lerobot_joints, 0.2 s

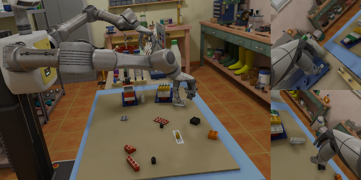R joints 81 59 -89 87 78 -39 30, 793 -259 90, 0 1 -100, 92 39 1, 44, tips 14 21 134, 26 81 135, 7 81 135, -11 43 71. L joints 97 77 -92 115 74 -53 55, 684 272 229, 0 0 -100, -98 21 0, 44, tips 14 -21 134, 26 -81 135, 7 -81 135, -11 -44 71. Torso joints 676. Base. Camera 575 -1170 520, 0 93 -37, 99 -4 -9
{"right_j1.pos": 81.4, "right_j2.pos": 59.2, "right_j3.pos": -88.6, "right_j4.pos": 86.8, "right_j5.pos": 78.0, "right_j6.pos": -38.7, "right_j7.pos": 30.5, "right_grip.pos": 42, "right_thumb_x.pos": 13.8, "right_thumb_y.pos": 21.1, "right_thumb_z.pos": 133.8, "right_index_x.pos": 25.9, "right_index_y.pos": 80.8, "right_index_z.pos": 135.4, "right_middle_x.pos": 6.9, "right_middle_y.pos": 80.8, "right_middle_z.pos": 134.9, "right_ring_x.pos": -10.6, "right_ring_y.pos": 43.3, "right_ring_z.pos": 71.2, "left_j1.pos": 96.6, "left_j2.pos": 77.1, "left_j3.pos": -92.0, "left_j4.pos": 114.5, "left_j5.pos": 74.1, "left_j6.pos": -52.6, "left_j7.pos": 55.1, "left_grip.pos": 42, "left_thumb_x.pos": 13.7, "left_thumb_y.pos": -20.6, "left_thumb_z.pos": 133.8, "left_index_x.pos": 25.6, "left_index_y.pos": -80.9, "left_index_z.pos": 135.1, "left_middle_x.pos": 6.8, "left_middle_y.pos": -80.9, "left_middle_z.pos": 134.8, "left_ring_x.pos": -10.6, "left_ring_y.pos": -43.8, "left_ring_z.pos": 71.2, "t1.pos": 676.5, "forward.pos": 0.0, "left.pos": 0.0, "turn_left.pos": 0.0}

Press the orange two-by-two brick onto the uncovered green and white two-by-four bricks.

{"right_j1.pos": 80.9, "right_j2.pos": 60.0, "right_j3.pos": -90.7, "right_j4.pos": 83.7, "right_j5.pos": 71.4, "right_j6.pos": -40.6, "right_j7.pos": 43.8, "right_grip.pos": 42, "right_thumb_x.pos": 13.5, "right_thumb_y.pos": 20.6, "right_thumb_z.pos": 133.8, "right_index_x.pos": 26.4, "right_index_y.pos": 81.2, "right_index_z.pos": 135.4, "right_middle_x.pos": 6.9, "right_middle_y.pos": 80.8, "right_middle_z.pos": 135.0, "right_ring_x.pos": -10.6, "right_ring_y.pos": 43.2, "right_ring_z.pos": 71.3, "left_j1.pos": 96.6, "left_j2.pos": 77.1, "left_j3.pos": -92.0, "left_j4.pos": 114.5, "left_j5.pos": 74.2, "left_j6.pos": -52.6, "left_j7.pos": 55.0, "left_grip.pos": 42, "left_thumb_x.pos": 13.4, "left_thumb_y.pos": -20.0, "left_thumb_z.pos": 133.8, "left_index_x.pos": 25.8, "left_index_y.pos": -81.5, "left_index_z.pos": 135.2, "left_middle_x.pos": 6.8, "left_middle_y.pos": -80.8, "left_middle_z.pos": 134.8, "left_ring_x.pos": -10.7, "left_ring_y.pos": -44.1, "left_ring_z.pos": 70.5, "t1.pos": 675.7, "forward.pos": -0.2, "left.pos": -0.2, "turn_left.pos": 0.0}
